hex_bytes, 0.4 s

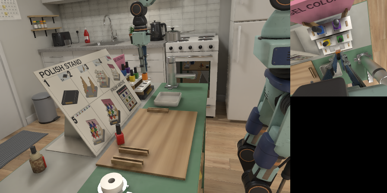R -25 235 1029, 0 100 0, 32 0 95, 14. Base. Camera 376, -3 35 93, 100 8 0

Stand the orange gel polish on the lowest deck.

8918F58F180B7EF800F11800800800
